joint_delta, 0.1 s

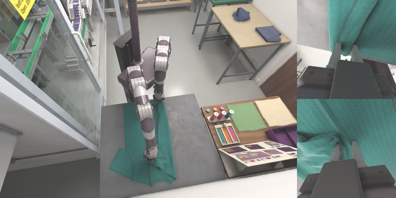R joints 42 68 18 67 -14 23 39, 405 -523 156, -1 -12 -99, -93 -36 5, 29. L joints -63 74 -12 121 164 -8 -147, 200 -66 165, -5 18 -98, -73 -68 -9, 28. Torso joints 854. Base. Camera 512 -666 1302, -30 42 -85, 82 57 -1

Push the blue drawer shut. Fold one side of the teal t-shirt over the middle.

R513492509511486490501499
